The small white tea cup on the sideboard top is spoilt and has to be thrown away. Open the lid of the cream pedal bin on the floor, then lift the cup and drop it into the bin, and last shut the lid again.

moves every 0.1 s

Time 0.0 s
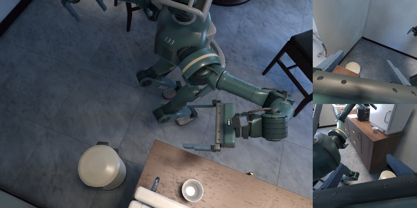C565 R443657415561540431434477428110e427693496 L523648302407534513513498599110e612682334

hold
L499505502
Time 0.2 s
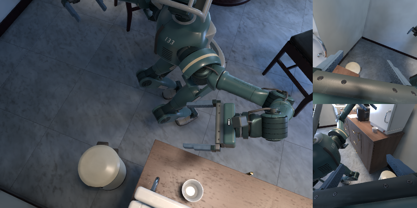C565 R443657415561540431434477428110e427693496 L523648302407534513513498599110e612682334

L498513506500500501500
L496523510499500503500
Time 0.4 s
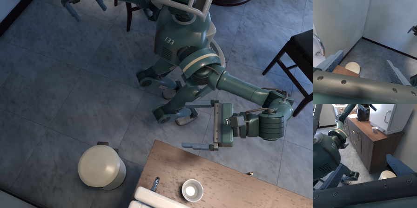C565 R443657415561540431434477428110e427693496 L523651303407533513513498599110e613683335

L494531514499501503500
L492539519498502503500
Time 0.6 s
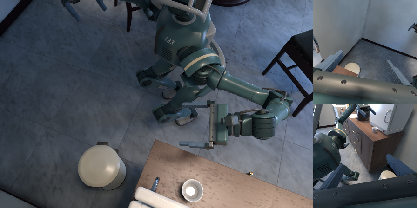C565 R443657415561540431434477428110e427693496 L521659307406531513514499599110e616688338

L489543522498503504494
L486546524498504505500
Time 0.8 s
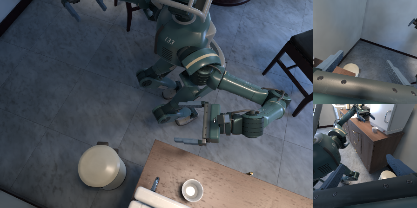C565 R443657415561540431434477428110e427693496 L518669312405527515516502599105e618695342

L483545524498506504488
L479543525497508504500
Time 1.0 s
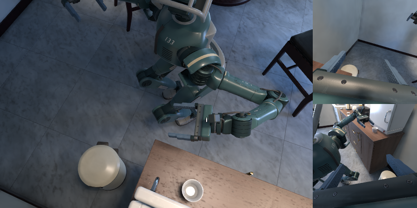C565 R443657415560540431434477428110e427693496 L514678317405525519521504598097e620700345

L475542525497509504492
L470538525497511504500
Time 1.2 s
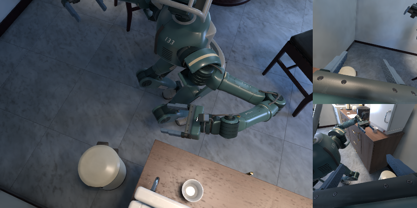C565 R443657415560541431434477428110e427693496 L508687322406522525527507596089e620705345

L466533525497514503493
L461527525497516503500
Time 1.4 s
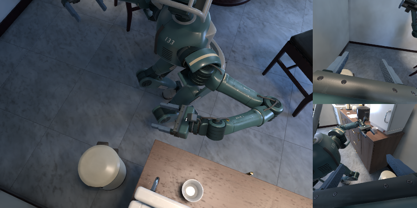C565 R443657415560541431434477428110e427693496 L500694328409520535538510592082e617707340

L457522524497517503493
L454516522497517502500
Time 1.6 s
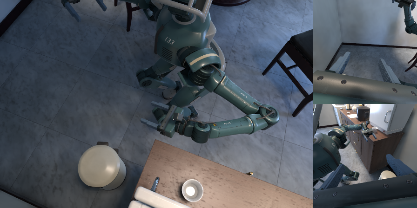C565 R443657415560541431434477428110e427693496 L490699333413519546549513586075e611706330

L453510519498517502493
L451505518499515501500
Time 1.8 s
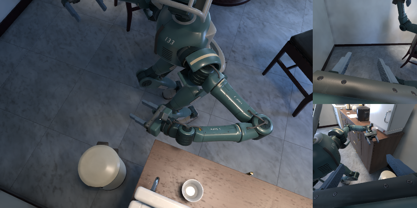C565 R443657415560541431434477428110e427693496 L480701337420519557560515579068e601704319

L450501517499513500492
L449499516501511499500
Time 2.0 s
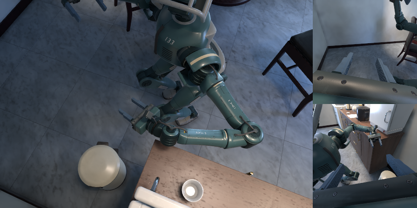C565 R443657415560541431434477428110e427693496 L469701341426519564567516573060e588700310

L448500515502507498494
L448501516504502497500
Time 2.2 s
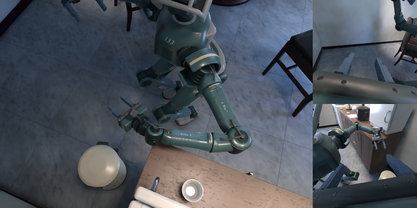C565 R443657415560541431434477428110e427693496 L461701344429520567570514570054e575696304

L448502517505498496492
L449506518505494495500
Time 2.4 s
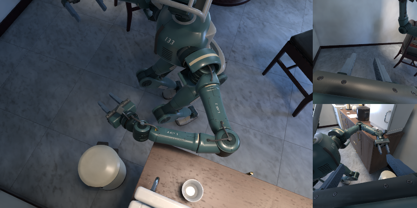C565 R443657415560541431434477428110e427693496 L447702349429520567569508571046e564694301

L450510519505490494493e453487496
L452515520505486494500e457484499
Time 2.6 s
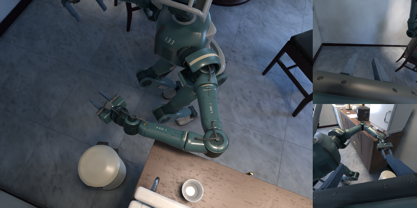C565 R443657415560541431434477428110e427693496 L436705353424521562564503577039e553691300

L456521522504483494493e457478503
L462528524503482494500
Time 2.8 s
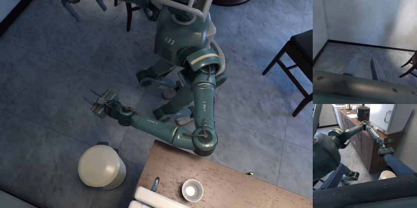C565 R443657415560541431434477428110e427693496 L427710358418523553554499584032e543687300

L467532525501482494493
L472538524499482494500e444466522
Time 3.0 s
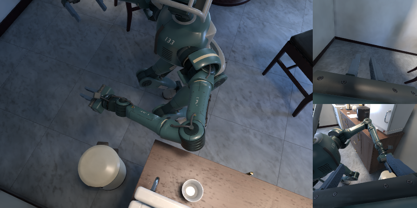C565 R443657415560541431434477428110e427693496 L420718364413527542543497590025e532679303

L476543522498482494493e441476528
L481548520497482493500e443492528
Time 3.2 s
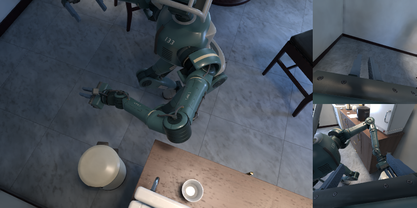C565 R443657415561541431434477428110e427693496 L416727368410531530531497595018e520674309

L485548519496483493493e448510526
L490550516496483493500e453524524
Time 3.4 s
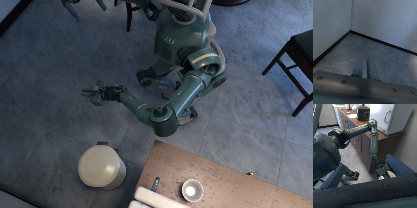C565 R443657415560541431434477428110e427693496 L413738373409537518519499598011e508676315

L493551514496483493496e459534522
L497551510497483493500e463535525
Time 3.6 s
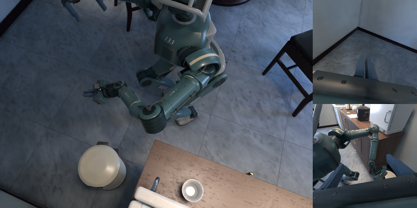C565 R443657415560541431434477428110e427693496 L411749376409542505506501600004e499683319

L500551506498482494495
L503549501499482495500
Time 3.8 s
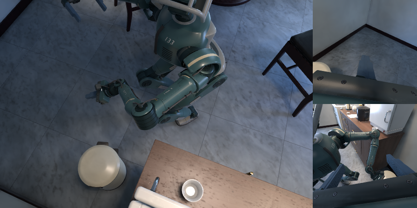C565 R443657415560541431434477428110e427693496 L411757376411545496497502600000e492690325

L506548497499482494500
L509546492500482495500
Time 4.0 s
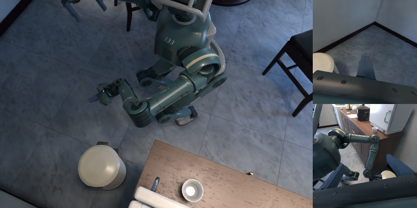C565 R443657415560541431434477428110e427693496 L413768376414548484483503599000e488697330

L511545490501482496500
L514545486501482497500e494532515
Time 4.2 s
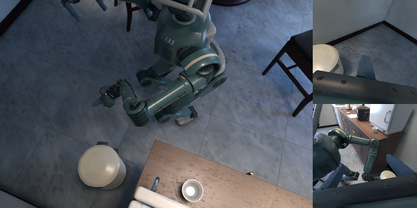C565 R443657415560541431434477428110e427693496 L416780373419551470467503594000e486705333

L515543483501482497500
L516543480501482498500
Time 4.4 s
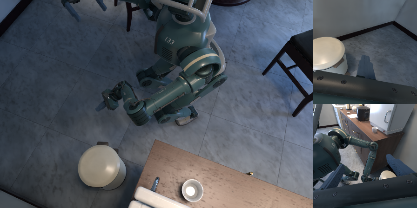C565 R443657415560541431434477428110e427693496 L419789369425553460455503589000e485712337

L517544478502482498500
L517545477502482499500
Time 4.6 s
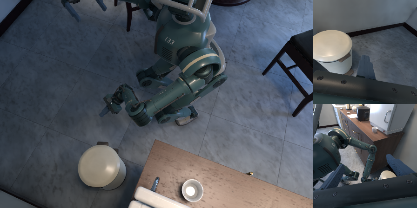C565 R443657415560541431434477428110e427693496 L423799364431554452444502583000e486719338

L517546475502482499500
L516547474502483499500
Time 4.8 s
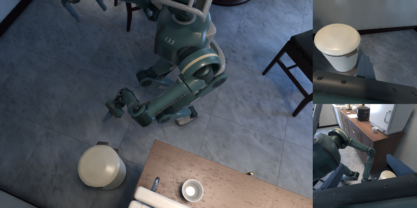C565 R443657415560541431434477428110e427693496 L426809359439555443433502574000e488727340

L514547474502485500500e515537510
L510546477501489500500e516535512
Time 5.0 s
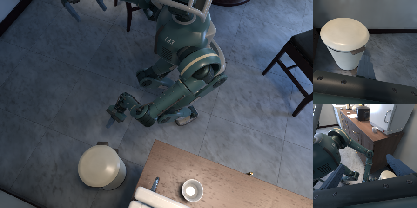C565 R443657415560541431434477428110e427693496 L428816355444556439427501568000e491735343

L506541482500492500500
L501532488500495500500
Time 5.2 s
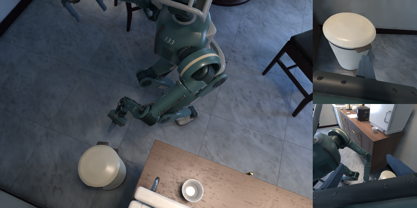C565 R443657415560541431434477428110e427693496 L430827350448556435422501563000e494741346

L499524492
L499514495
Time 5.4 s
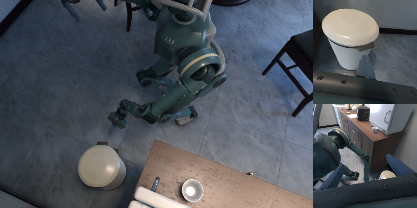C565 R443657415560541431434477428110e427693496 L430832348449556435422501562000e495745350

L500506498
hold
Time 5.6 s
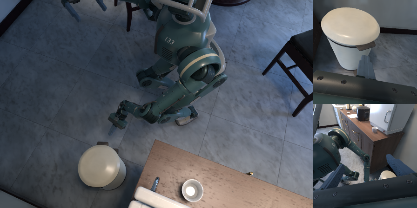C565 R443657415561540431434477428110e427693496 L429832348449556435422500562000e495745350

hold
R500501500 L500501500
R500506500e500506500 L500505500e499505500
